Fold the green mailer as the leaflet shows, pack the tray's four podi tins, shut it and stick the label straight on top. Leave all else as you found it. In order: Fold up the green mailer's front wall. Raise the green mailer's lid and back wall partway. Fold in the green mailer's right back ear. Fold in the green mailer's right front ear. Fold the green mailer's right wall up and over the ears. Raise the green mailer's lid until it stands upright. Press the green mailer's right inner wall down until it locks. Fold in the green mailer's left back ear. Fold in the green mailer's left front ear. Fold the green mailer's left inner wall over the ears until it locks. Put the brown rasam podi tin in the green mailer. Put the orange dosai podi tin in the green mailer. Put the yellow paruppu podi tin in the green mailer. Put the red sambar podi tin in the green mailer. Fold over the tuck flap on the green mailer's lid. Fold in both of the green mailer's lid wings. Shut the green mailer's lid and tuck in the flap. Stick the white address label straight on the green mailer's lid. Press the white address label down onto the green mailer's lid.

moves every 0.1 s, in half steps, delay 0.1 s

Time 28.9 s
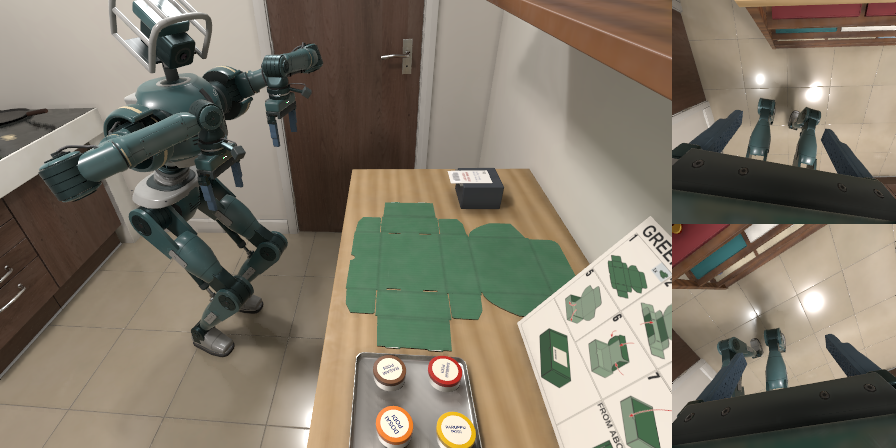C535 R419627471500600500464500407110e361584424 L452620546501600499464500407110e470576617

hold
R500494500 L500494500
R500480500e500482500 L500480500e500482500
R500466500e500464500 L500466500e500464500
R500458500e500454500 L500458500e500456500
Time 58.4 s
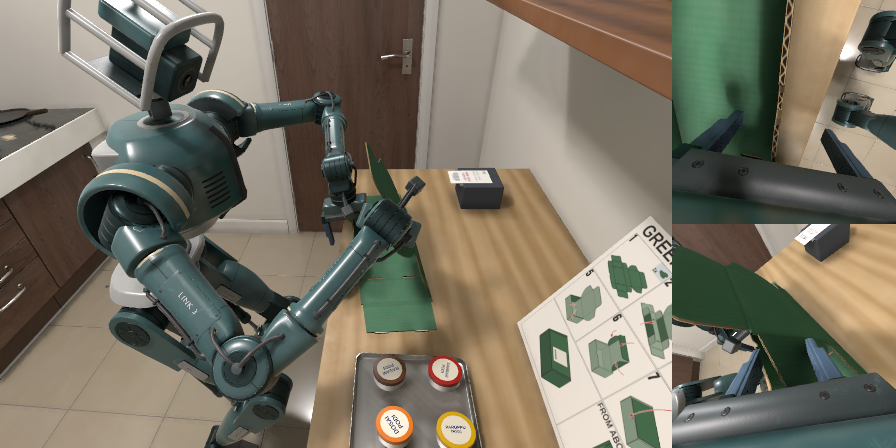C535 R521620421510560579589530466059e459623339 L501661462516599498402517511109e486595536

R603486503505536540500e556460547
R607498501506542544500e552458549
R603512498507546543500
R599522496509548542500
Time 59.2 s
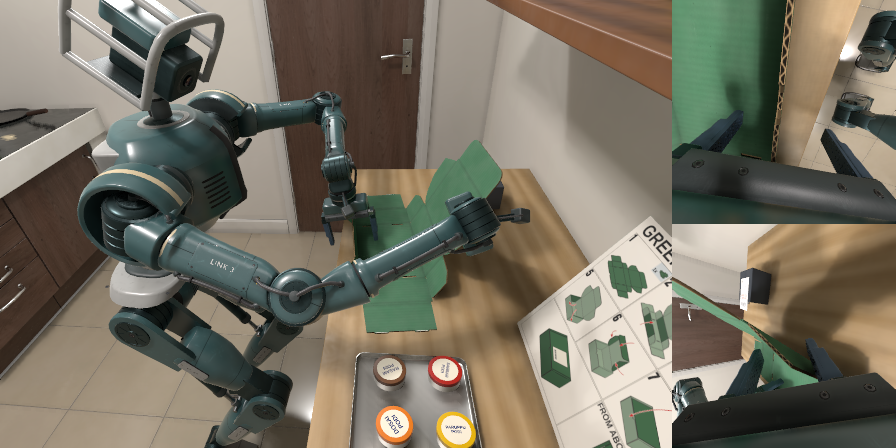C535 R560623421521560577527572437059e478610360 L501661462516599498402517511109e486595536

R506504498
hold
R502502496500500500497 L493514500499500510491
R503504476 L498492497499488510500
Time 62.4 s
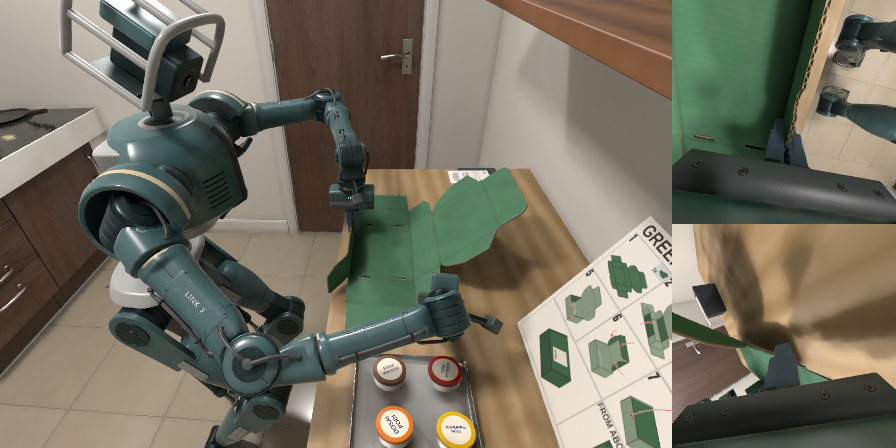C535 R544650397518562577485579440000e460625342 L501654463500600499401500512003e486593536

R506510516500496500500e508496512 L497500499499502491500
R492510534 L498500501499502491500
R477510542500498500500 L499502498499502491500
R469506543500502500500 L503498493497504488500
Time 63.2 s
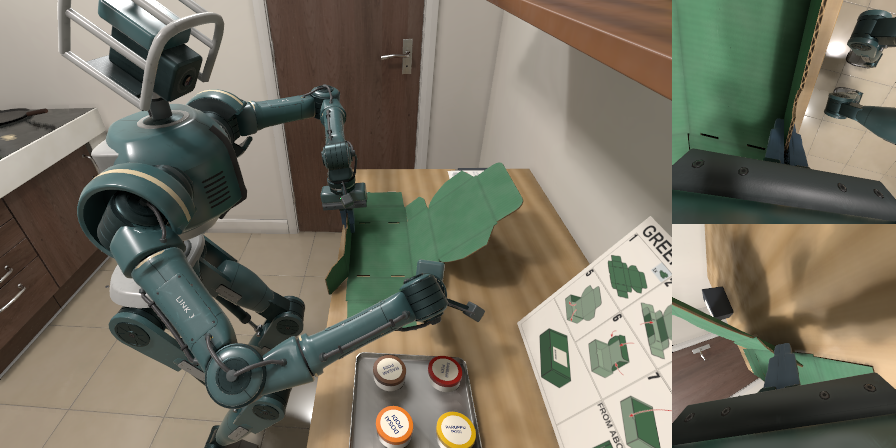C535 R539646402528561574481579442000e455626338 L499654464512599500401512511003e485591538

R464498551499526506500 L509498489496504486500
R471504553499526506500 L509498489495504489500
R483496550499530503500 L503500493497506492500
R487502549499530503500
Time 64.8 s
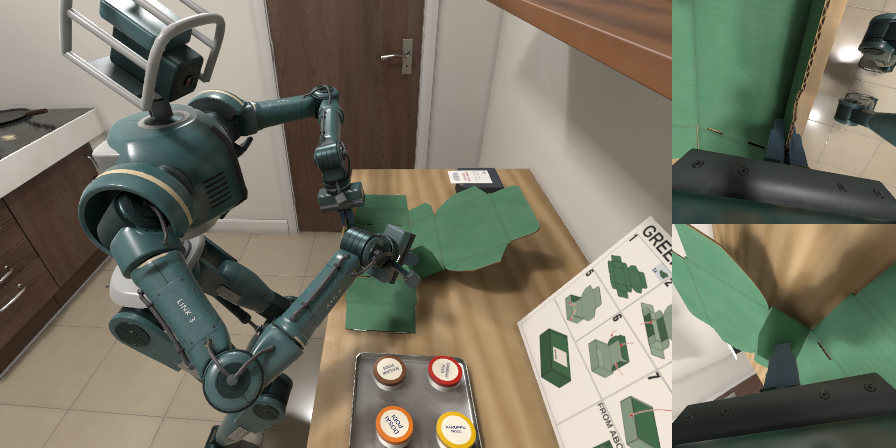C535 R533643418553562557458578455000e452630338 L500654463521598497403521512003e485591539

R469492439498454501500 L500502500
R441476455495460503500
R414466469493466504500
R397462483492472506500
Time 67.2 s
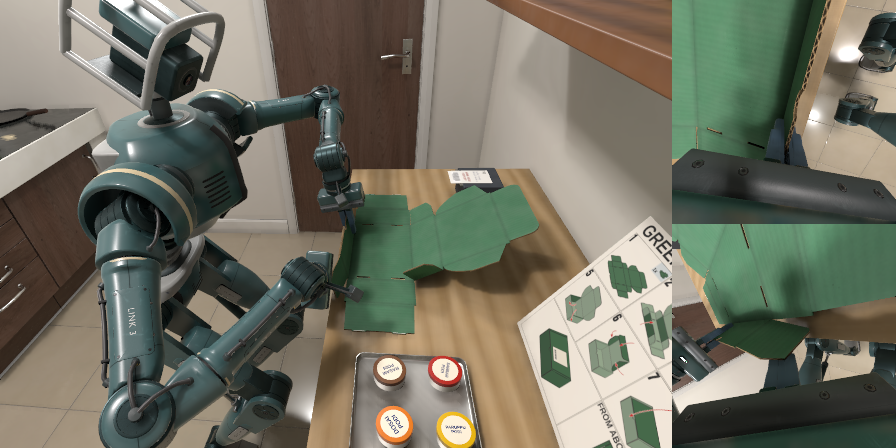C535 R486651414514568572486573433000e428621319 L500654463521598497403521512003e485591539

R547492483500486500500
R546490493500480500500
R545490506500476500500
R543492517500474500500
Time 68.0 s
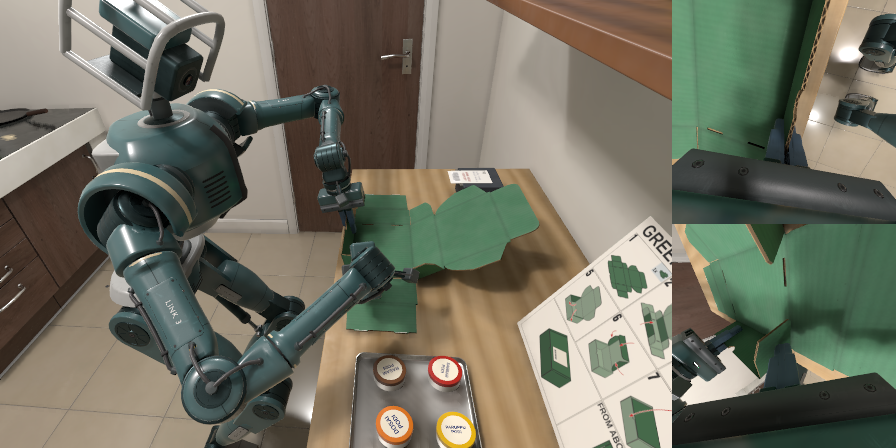C535 R503648418490568573508573433000e448626332 L500654463521598497403521511003e485591539

R502500547499472498500
R494504545500474500500
R488504539500476500500
R485504532500480500500
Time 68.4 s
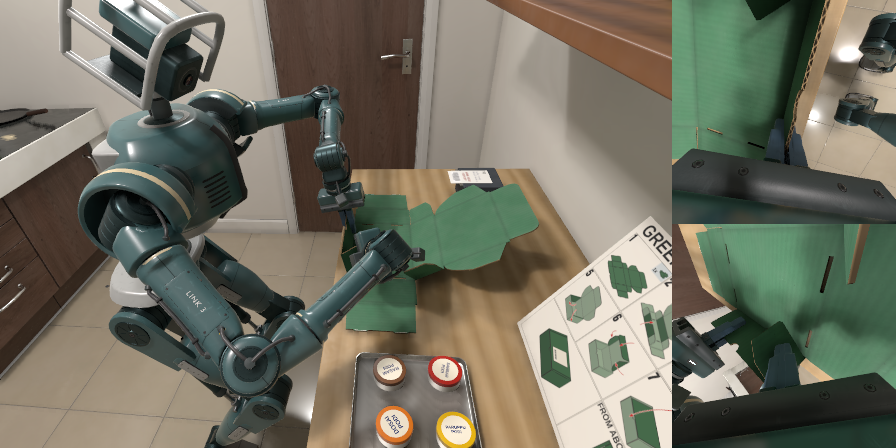C535 R503648427476568569522573436000e459627342 L500654463521598497403521512003e485591539

R489502519
R496502505
R505500482500510500500
R513498465500520500500
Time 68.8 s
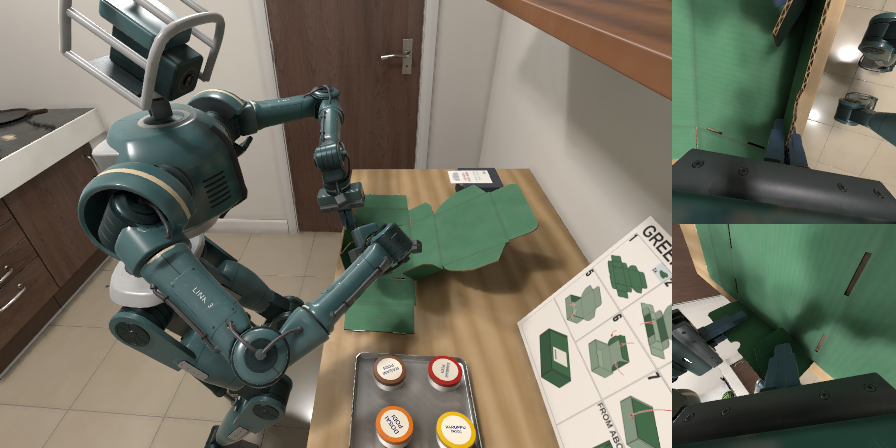C535 R502648430472568567526573437000e461627346 L500654463521598497403521512003e485591539

R516496456500524500500
R515492451502526499500
R507476435506534501500
R499458416510542501500e422476420
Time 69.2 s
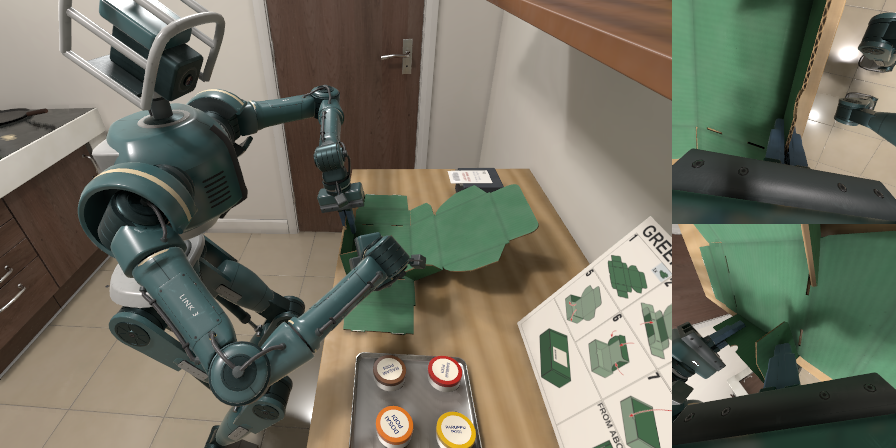C535 R505647421485568572514574434000e455626338 L500654463521598497403521512003e485591539

R496450404513544501500e410464416 L501496502497500502500
R496452401513540501500 L499492503491500501500
R499464395509526499500 L501488504487500502500
R499476387504512499500 L501486504484498501500
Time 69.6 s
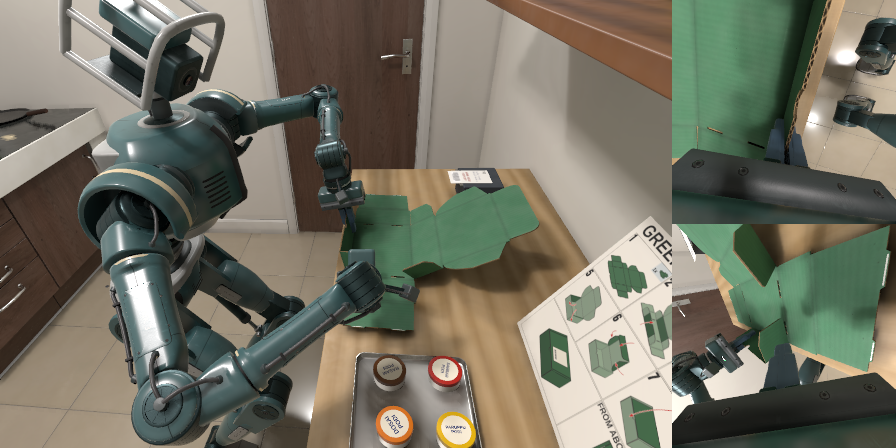C535 R504637400508561579494579439000e438620322 L500653463520598493403521512003e484591540

R501488386501504502500 L502484503482498502500
R501502393 L501484504482500502500
R500536432 L502484506482500502500
R502568477 L502486506484500501500
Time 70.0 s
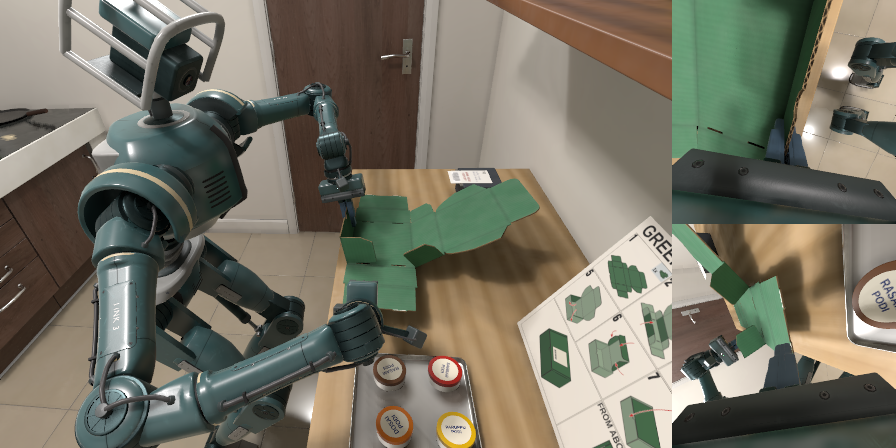C535 R504636377511560579492580440000e427613315 L500649464519596481403521509003e479591547

R504562524 L499492503489500502500
R506536552 L500498500496500501500
R509514567
R509504564
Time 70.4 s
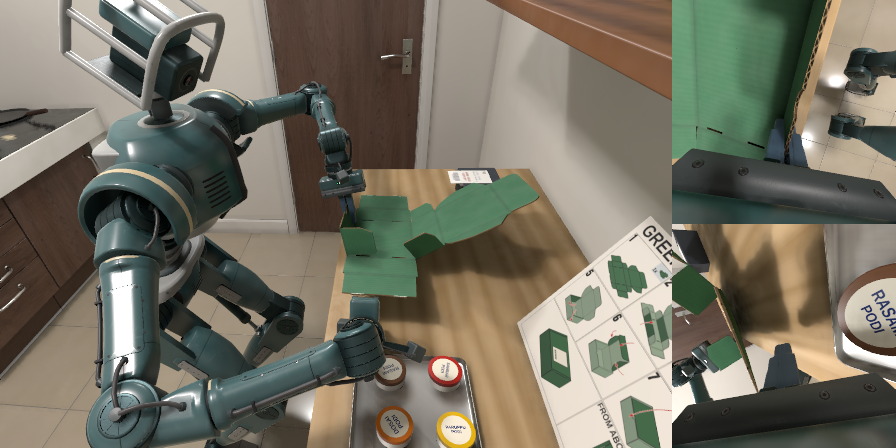C535 R505646383510560579492580440000e427617317 L500648465518595476402521508003e476592551

R505500540
hold
hold
hold
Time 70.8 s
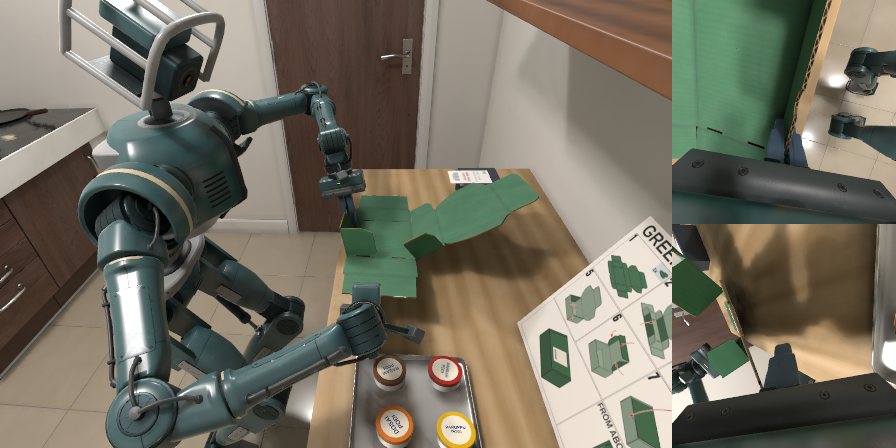C535 R506647390510560579492580440000e431620319 L500648465518595476402521508003e476592551

R503478515 L501506497504500499500
R506458530 L499512496512500499500
R507448539 L498514494516500499500
R505448543 L498514494515500497500
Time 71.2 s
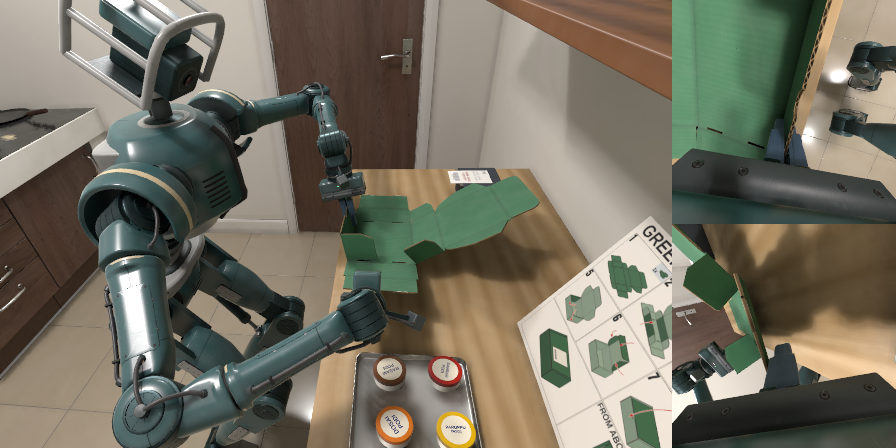C535 R507641394510560579492580440000e433620320 L500650464519596481403521509003e478592549

R506450549e533492509 L499514496515500497500
R507456553 L501514497516500499500
R509460557502500499500 L499514498516500499500
R509466557 L498514497516500499500
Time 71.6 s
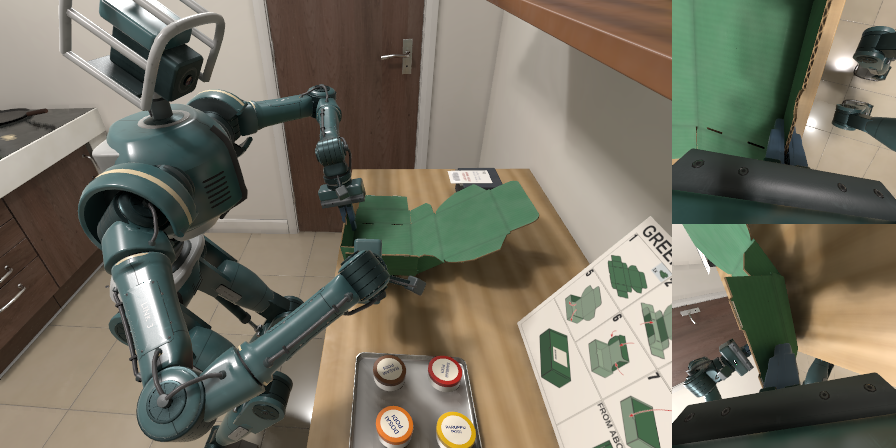C535 R508631404510561579492579440000e440619322 L500652463520598491403521511003e482592543

R508474555 L499508498511500502500
R508482555 L501504497506502506500
R507490553 L502500499503502512500
R506494552 L502500499504500517500
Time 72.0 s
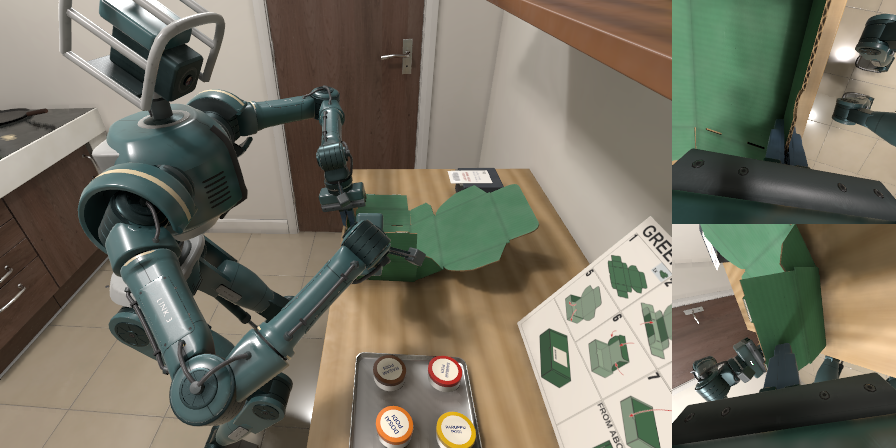C535 R510626416510560579492580440000e448619328 L500654463518598497402518512003e485592539

R505498547 L504500499503500519500
R505502543500500500510 L504500499503500519500
R506506534500500500508 L503500501504500517500
R503510527499500498520 L502500499503500512500
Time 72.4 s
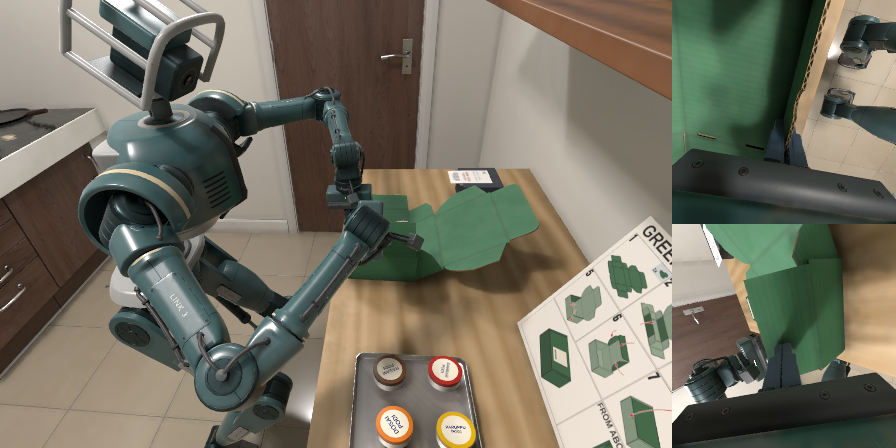C535 R511626425510561579492580440004e454621333 L501654463503600498401504512003e486592537

R502514513497500499500
R500516500496500501524
R499518491496500501500
R498522489496500501521
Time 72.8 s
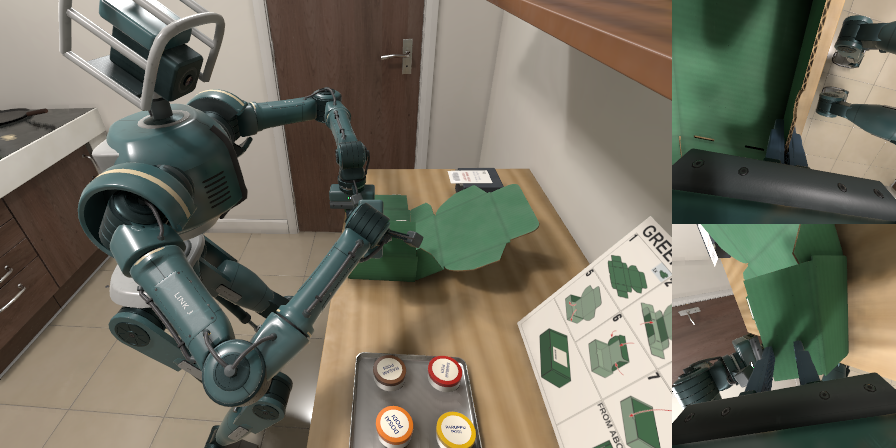C535 R511629427510562578492578438032e456621335 L501654463500600499401500512003e486592536

R499522488494500502500
R501522490494500502520
R501524490494502502500
R499526491491502501519
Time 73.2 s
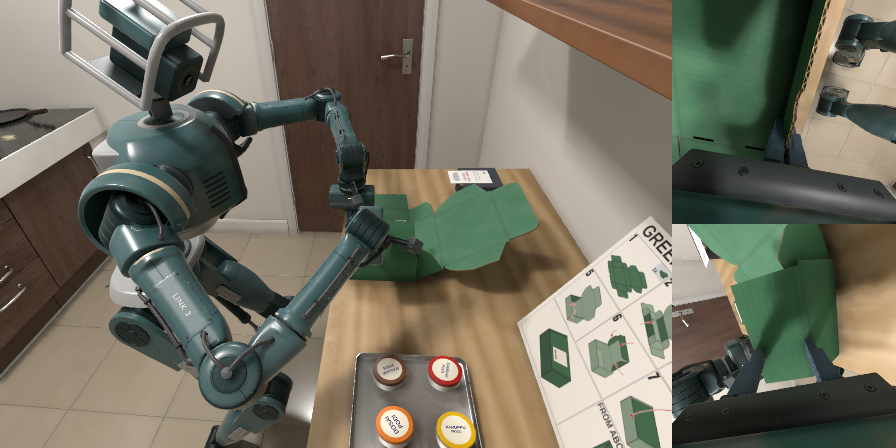C535 R511632425509565576492576436062e455622334 L501654463500600500401500512003e486592536

R499526498479500502500 L500498500500502500500
R501528504469500504500
R502520506478500503500
R501510502491500501500
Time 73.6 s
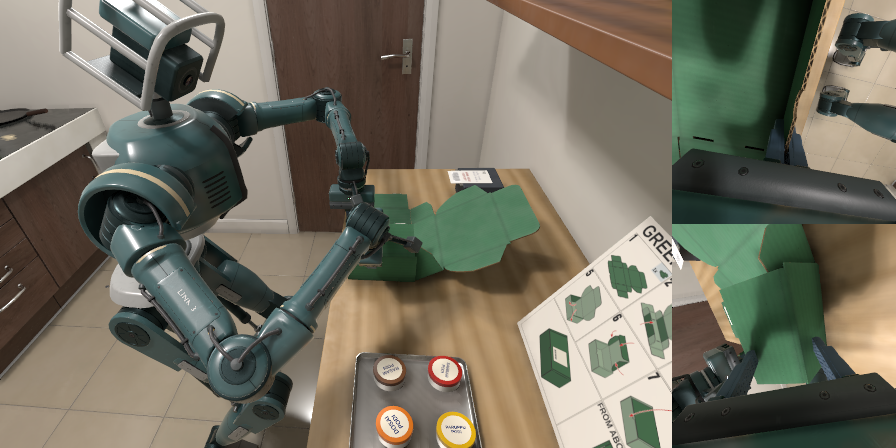C535 R511637426508575565490566425076e458620336 L501654463500600500401500512003e486592536

hold
hold
L499500498500500500519
hold
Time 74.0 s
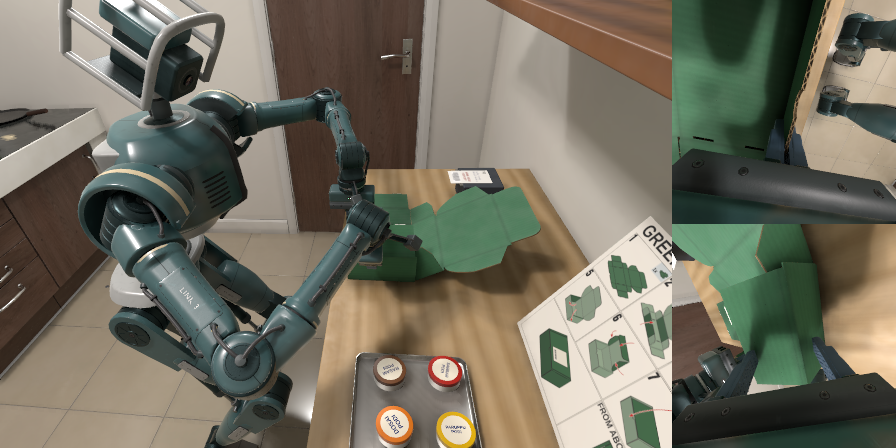C535 R511638426508576564491565424076e459620337 L501654463500600500401500512003e486592536

hold
L501500502
L501494502
L500460500
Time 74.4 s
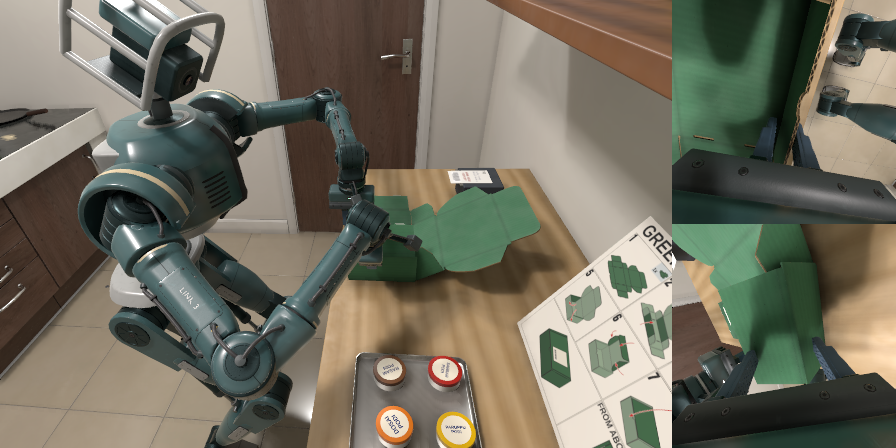C535 R511638426508576564491565424076e459620337 L501654463500600500401500512022e486592535

Re499500498 L501426502498498501500e497460507
L508416512494488502500
L514426524486476504496
L522450536478464507500
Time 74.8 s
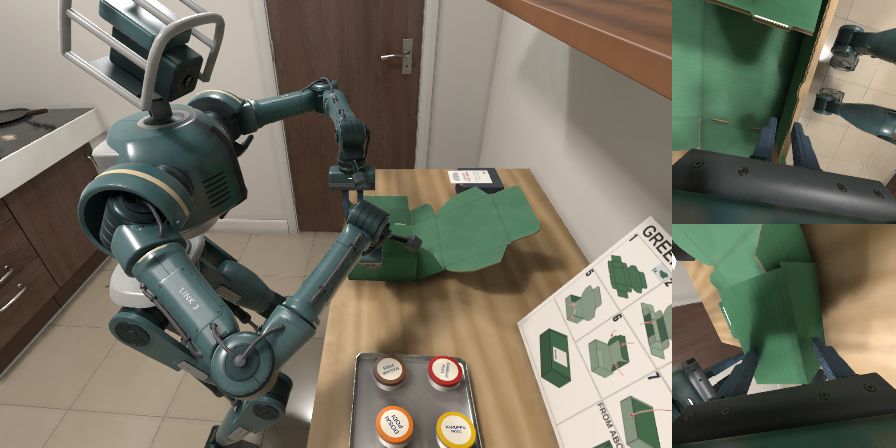C535 R511638426508576564491565424076e459620337 L502639464499600496400500506021e485586538

L529468543472454509497
L532476548471448510500
L535476549471446510497
L537480545471446510500
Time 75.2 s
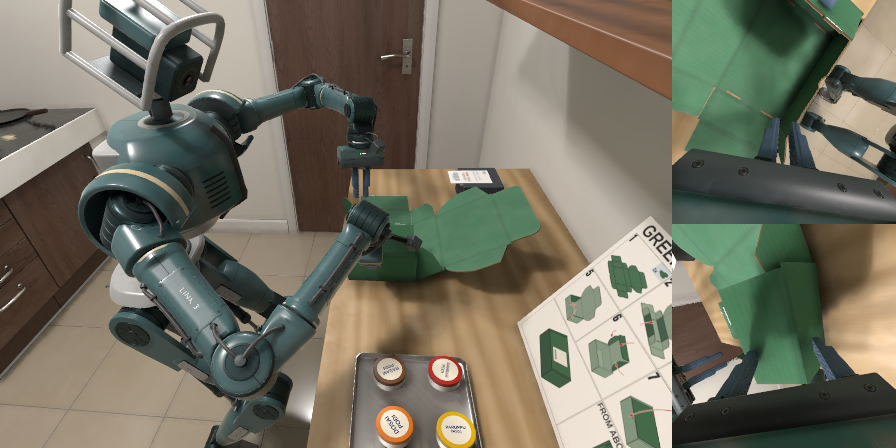C535 R511638426508576564491565424076e459620337 L508632473498597476404491473012e476587551

L537486538471446510500
L537492530472448512500e458506538
L540498524471448515497
L541502518471448515500
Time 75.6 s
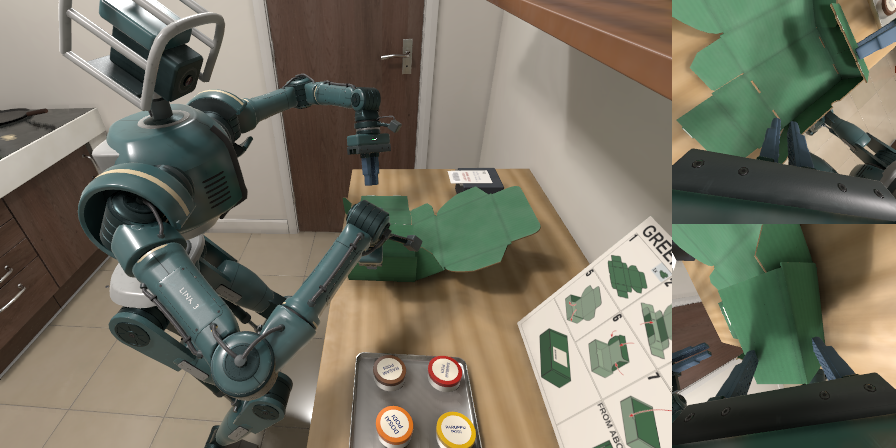C535 R511638426508576564491565424076e459620337 L515629481504590456422475442008e466589561

L543504517471446515500
L543504517471448515500
L543506517471448515500
L544506519472448516500
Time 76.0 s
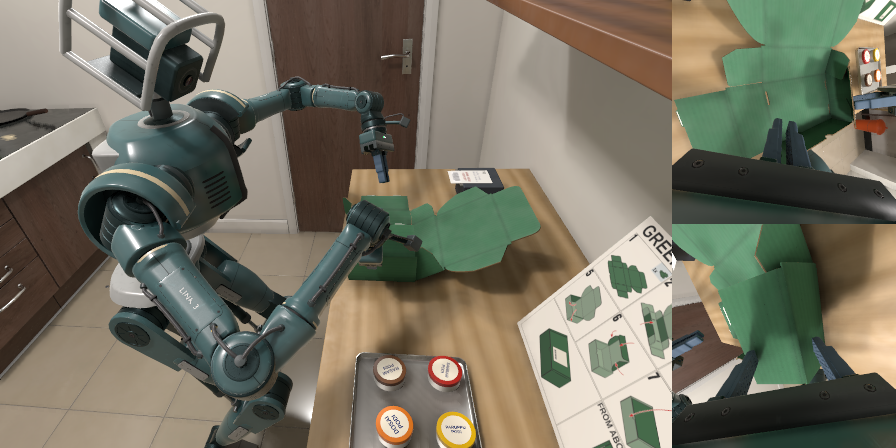C535 R511638426508576564491565424076e459620337 L524630485515579441453453425008e460592565

L544504519472448516503
L545504520471446515503
L543506521473448513489e482502510
L543508521473448513500e486500507
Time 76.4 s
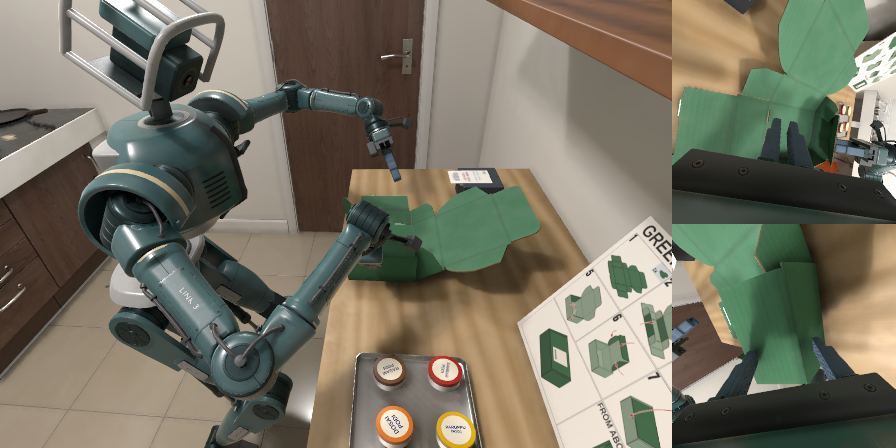C535 R511638426508576564490565424076e459620337 L534631489532569435489434425011e456594568

L545508520471448515500e493498504
Re503498498 L553518518471448515500e502506499
L565526514473450513500
L572544500477460508500
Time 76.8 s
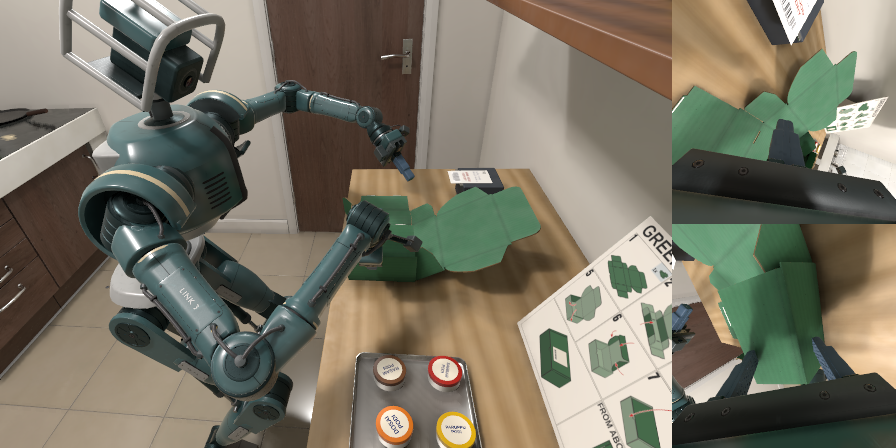C535 R511638426508576564490565424076e459620336 L544634493550559437522421443000e454594568

L578560486481472503500
L580566482484478501500
L579564481487480502500
L569548470490484499500
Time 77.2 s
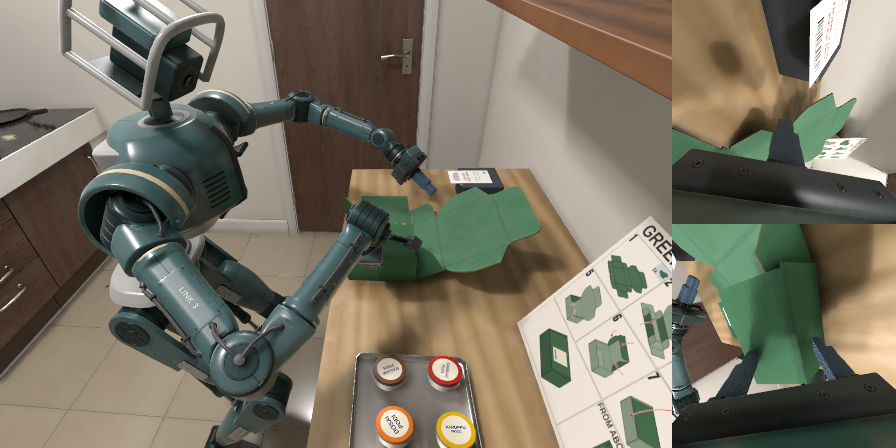C535 R511638426508576564490565424076e459619336 L561646491561553441535415461000e463601562

L559530458493488500500
L543510449e546498454
L531492446
L516476456500500500500
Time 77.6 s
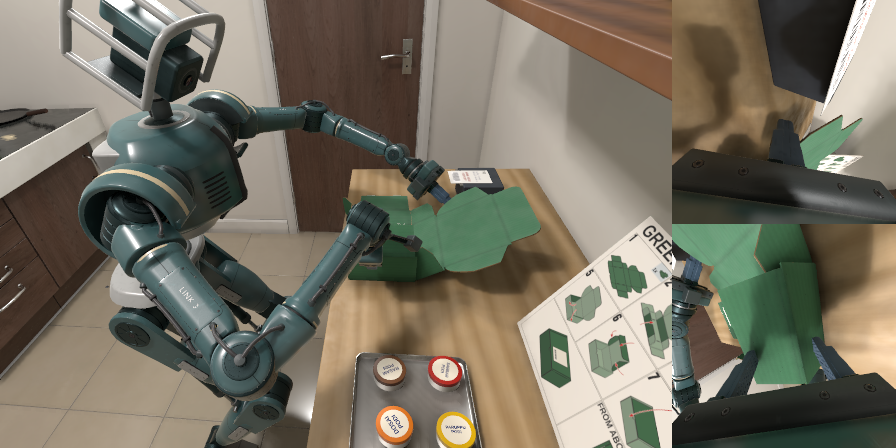C535 R511638426508576564491565424076e459619336 L572651482565550443538413467000e473605551

L504462466500502500500
L487450480500508500500
L474444491500516500500
R501500502 L465444502500532500500
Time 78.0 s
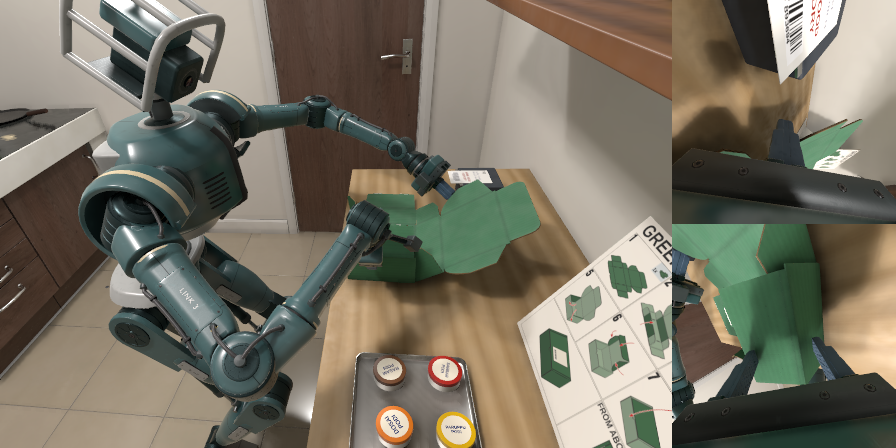C535 R511638425508576564491565424076e459619336 L572643476563550440537413466000e477601549

L457448505500548500500
L450450505499556498500
L443452505499560498500
L438460505499560498500
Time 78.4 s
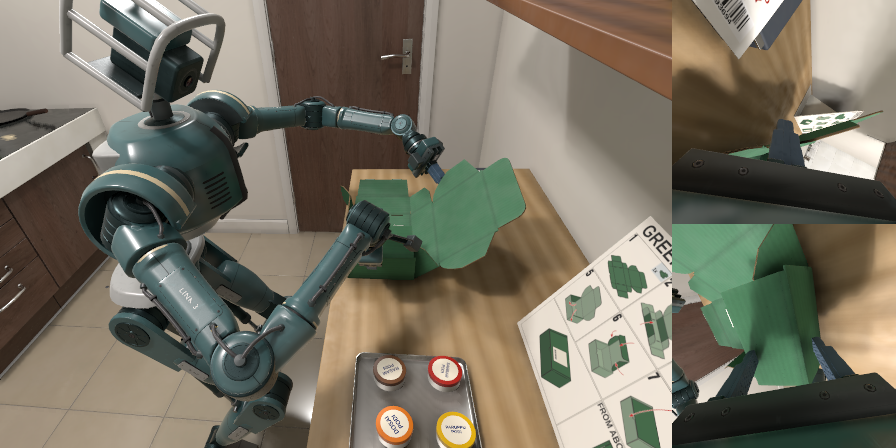C535 R511638425508576564491565424076e459619336 L562632477539550423523413456000e474603552

L435468507499558498500
L440478507500548500500
L448484506500538500500
L456490506500526500500
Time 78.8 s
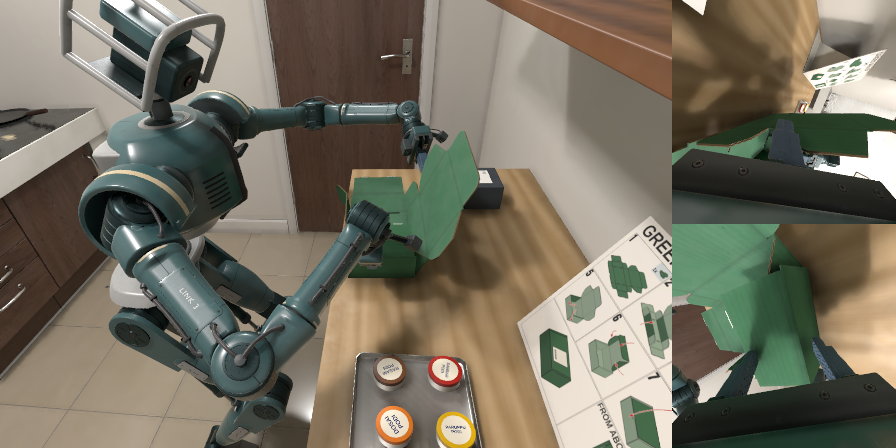C535 R511638426508576564491565424076e459619336 L549625478508550414505413451000e475604550

L463496506500516500500
L476500504500508500500
L490500499
hold
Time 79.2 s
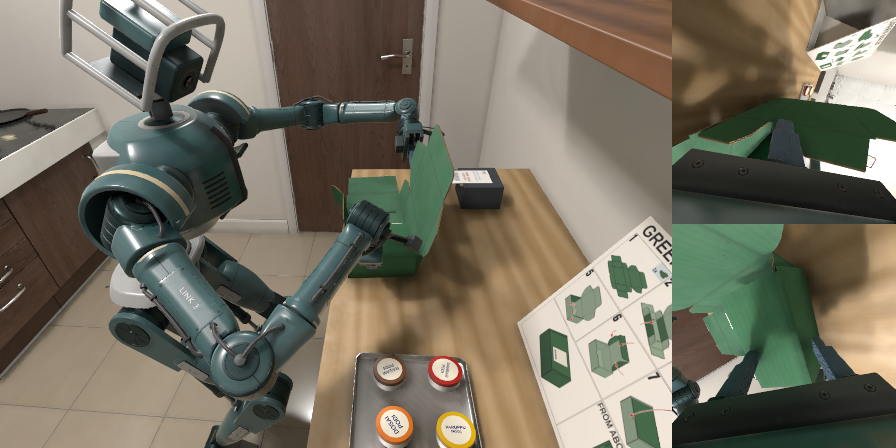C535 R511638426508576564491565424076e459619336 L543624479499549413499413451000e473604552

hold
R501506504488498501500 L498514504501498502500
R502512511479496502500 L497526509500496500500
R502516513476496504500 L496534512500494500500
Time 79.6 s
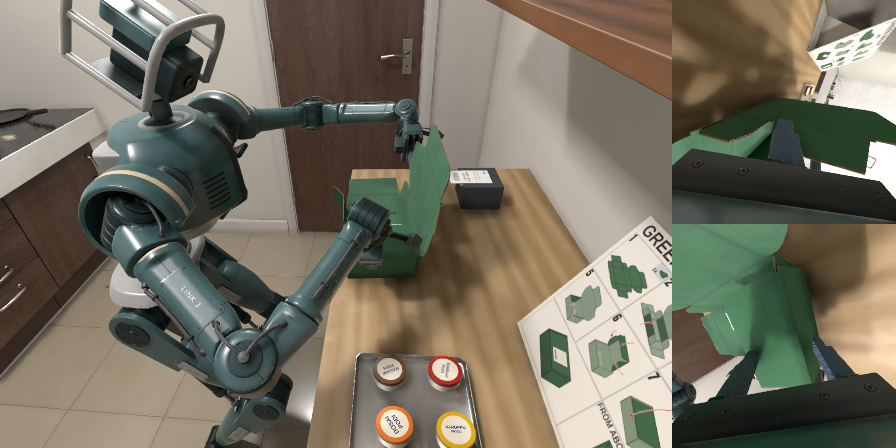C535 R511639426507579560491561421076e460619337 L543626480499550413500413450000e473604552

R502516513475494502500 L498532511500494500500
R501516512475494502500 L497532509500496500500
R501514512478496503500 L497532509501496502500
R502510506487498502500 L499520506
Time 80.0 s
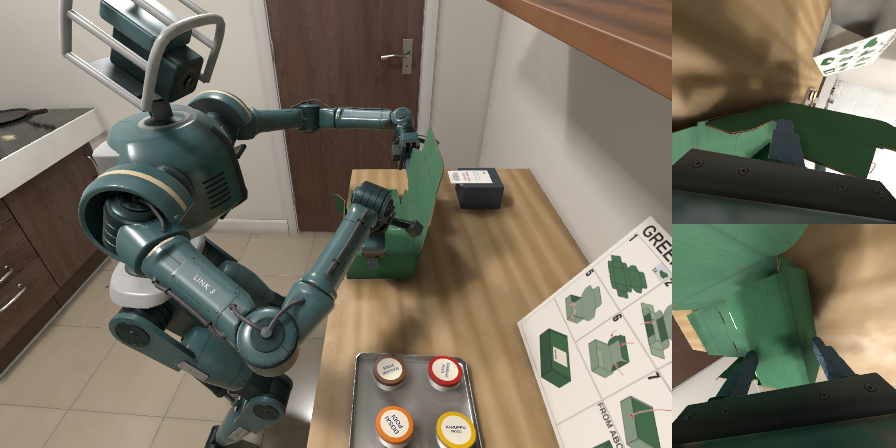C535 R511641429503589546493546412076e467615343 L542633482503549413501413451000e470607554

hold
R501502502497500499500
R501502502497500499497 L499500498
R501502502500500500497
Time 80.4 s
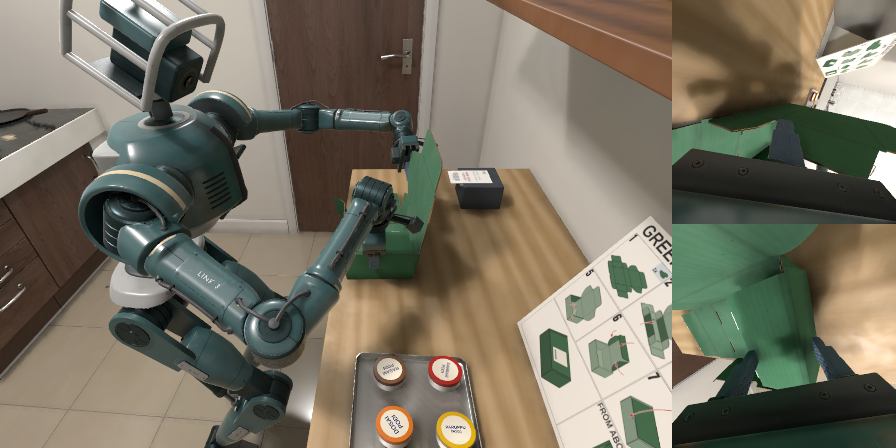C535 R511642429503591542494542409076e469614346 L542634483503550413502413450000e469608555

hold
hold
hold
hold
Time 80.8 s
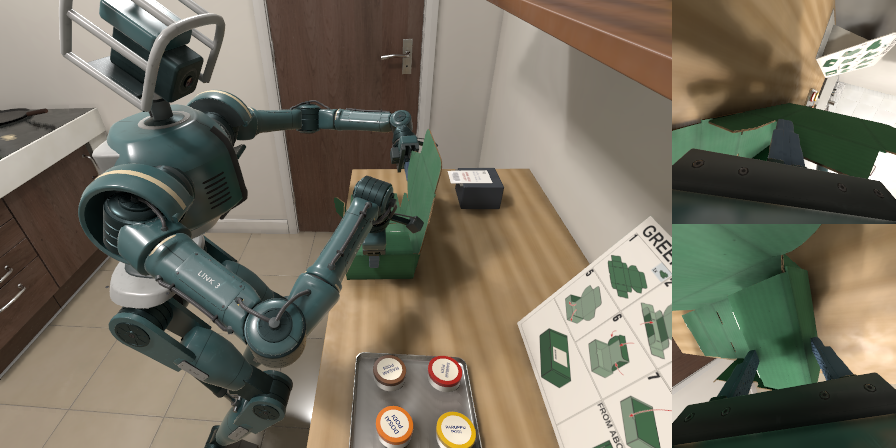C535 R511642429503591542494542410073e469614346 L542634483503550413502413450000e469608555

R499518496478500503500
R499534491456500503490
R498538487452500504500
R499536484459500503481
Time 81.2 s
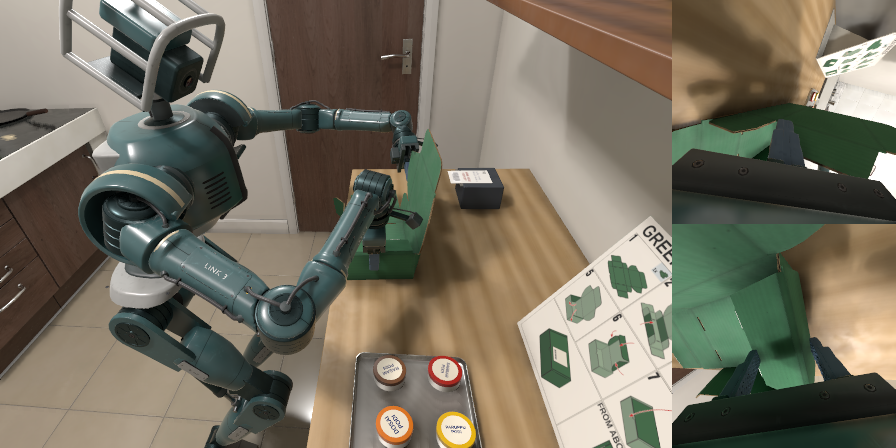C535 R511646428502597524494524403065e473612350 L542634483503550413502413450000e469608555

R499532484465500502500
R499526484472500502483
R498524487481502503500
R498522489489502502490
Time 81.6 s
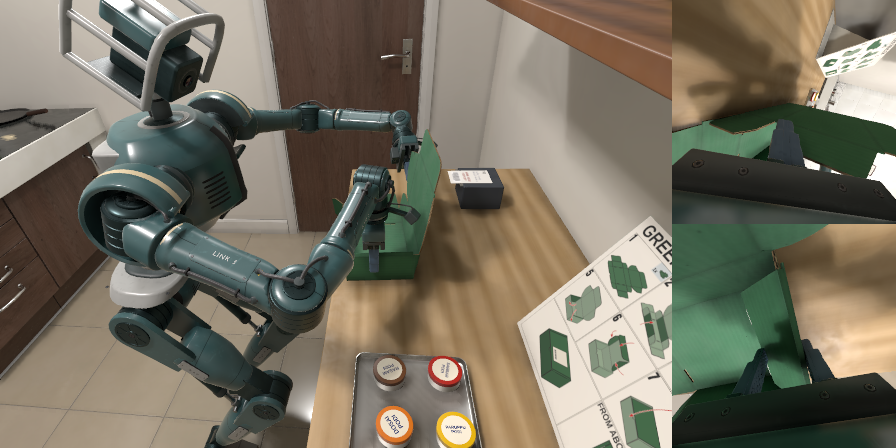C535 R511649426501600503494503400047e477609358 L542634483503550413502413450000e469607555

R498522487494500502490
R498522482497500502490
R497522478497502502490
R497522478497502502490
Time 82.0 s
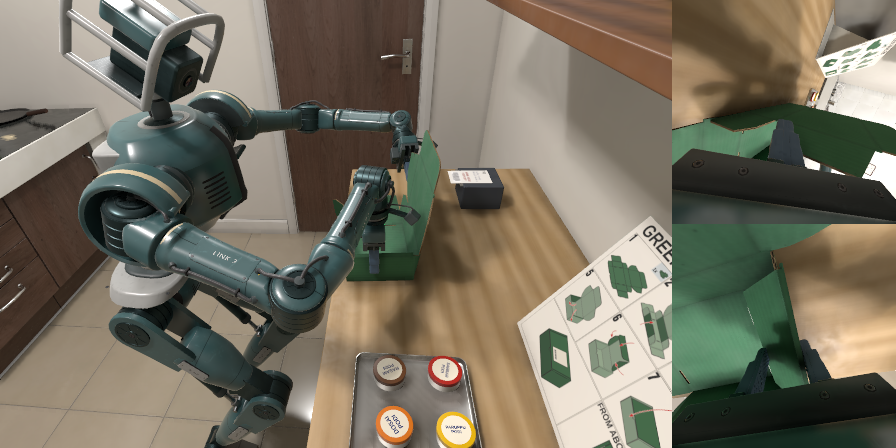C535 R511650424501600502494502400043e477608358 L542634483503550413502413450000e469608555

R497520485497502502490
R498518489494502502490
R499516491494502502490 L500502500
R499512491497502502490 L497502499
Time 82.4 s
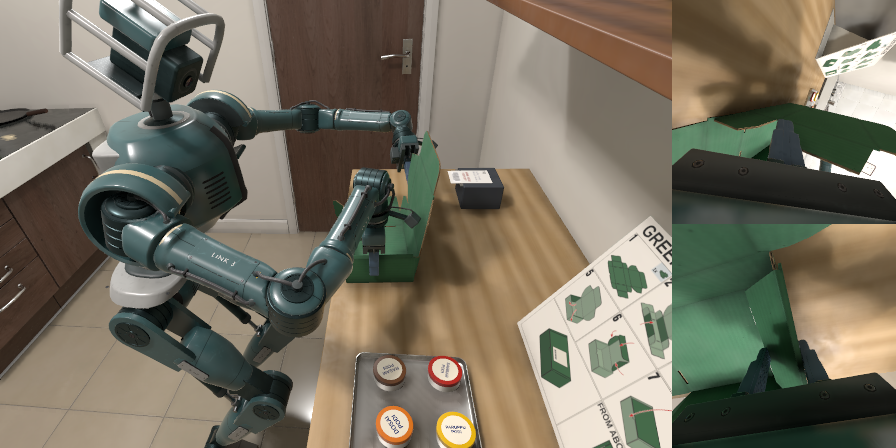C535 R511650423501600502495502400040e477609356 L542634483503550413502413450000e469608555

R499510491 L494502499
L494500499
R498508494 L494500499
L496500501
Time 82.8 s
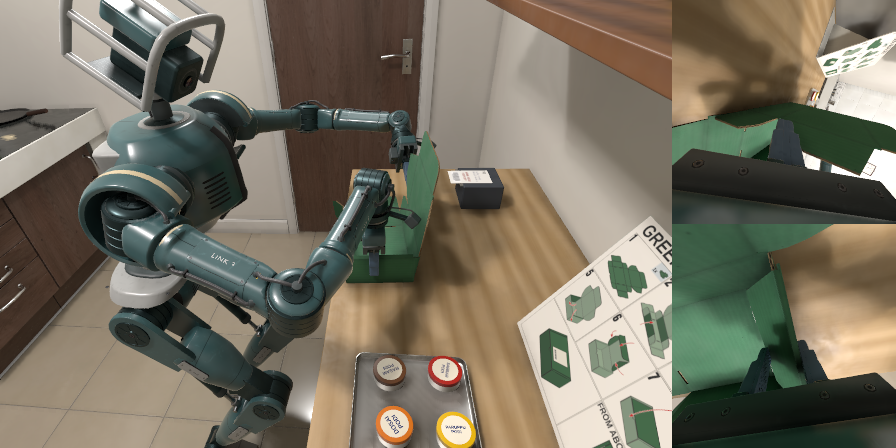C535 R511650423501600502495502400038e477609356 L541634483503550413502413450000e469608555

R499508496496502501490
R499508496
R499508496497502502490
R499508496497502502490
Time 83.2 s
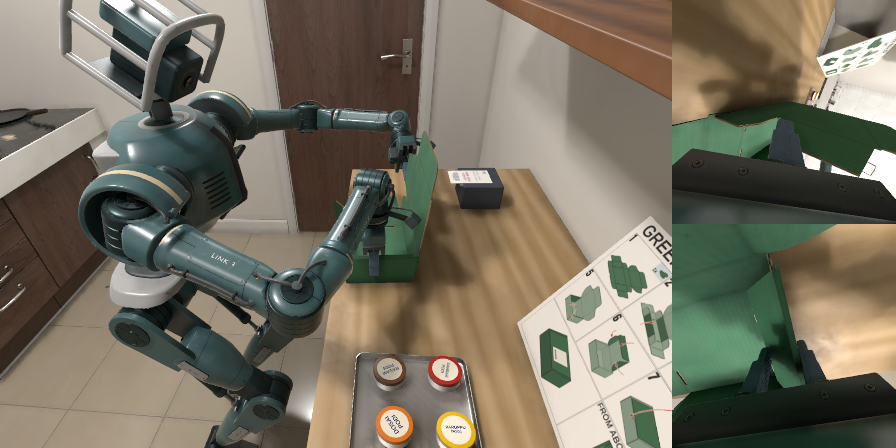C535 R511650422501600501495501400035e477609356 L540634483503550413502413450000e468608556

R501508497496502501490
hold
hold
R500504500
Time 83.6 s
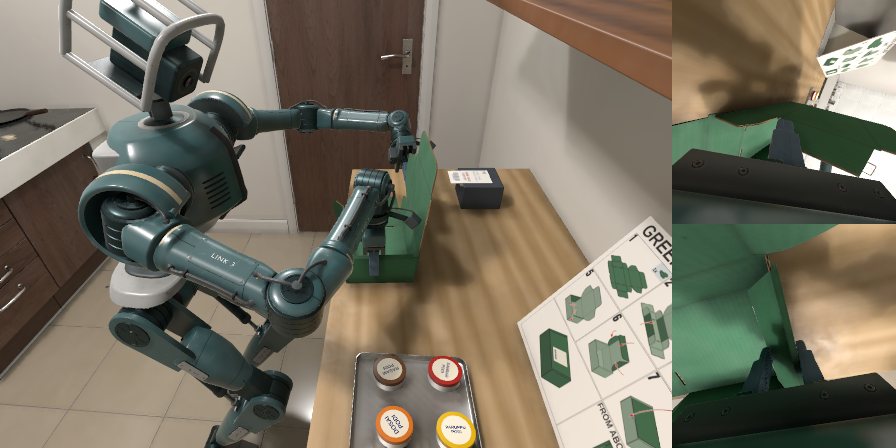C535 R511650422500600501494501400033e477609356 L540634483503550413502413450000e468608556

R500500500498502501490
hold
R499500498498502501490
R500500500497502499490
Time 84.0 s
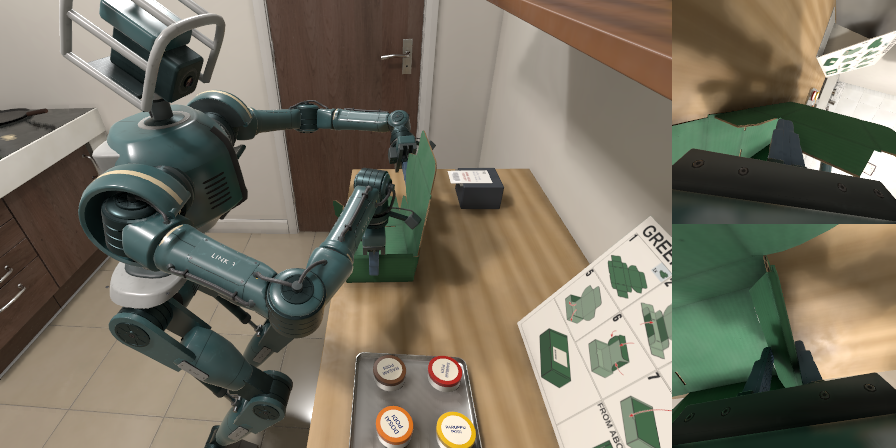C535 R511650422500600501494501400030e477609356 L540634483503550413502413450000e468608556

R500500500497502499490
R502500499497502499490
R502502499498502501490
hold
